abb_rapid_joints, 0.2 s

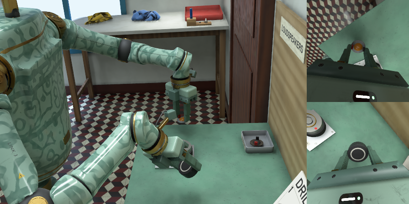R joints 41 38 -48 116 55 -83 -162, 524 -135 902, 58 29 -76, 76 -53 38, 55. L joints 63 37 -63 92 103 -118 -47, 507 214 873, 0 0 -100, 72 -70 0, 38. Torso joints 326. Base. Camera 533 -964 1490, -10 90 -43, 99 7 -7
T_ROB_R: MoveAbsJ [40.9,38.1,-48.3,115.8,55.4,-82.7,-161.5], vmax, fine, tool0;
T_ROB_R: g_MoveTo 54.9;
T_ROB_L: MoveAbsJ [63.4,36.9,-63.0,92.1,103.1,-117.6,-47.0], vmax, fine, tool0;
T_ROB_L: g_MoveTo 38.3;
Set_torso [325.7];
Set_base [0.0,0.0,0.0];

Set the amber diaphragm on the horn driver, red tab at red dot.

T_ROB_R: g_MoveTo 44.9;
T_ROB_L: MoveAbsJ [65.9,36.0,-64.6,92.1,105.2,-118.4,-35.9], vmax, fine, tool0;
T_ROB_L: g_MoveTo 35.5;
